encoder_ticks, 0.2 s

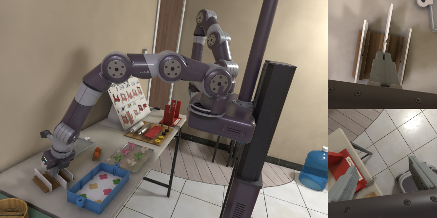R joints 36 32 6 146 68 -28 -173, 208 -416 232, -16 -42 -89, -94 35 0, 94. L joints 32 79 6 70 69 19 67, 547 413 41, 41 -10 -91, -26 -96 -1, 2. Torso joints 860. Base. Camera -31 905 575, 31 -89 -32, -92 -37 13
2463,2408,2112,3712,2820,1731,76,94,2413,2946,2112,2847,2833,2263,2816,2,860,0,0,2048

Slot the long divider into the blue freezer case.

2464,2408,2113,3712,2817,1731,78,94,2412,2892,2118,2893,2831,2261,2825,0,860,0,0,2048
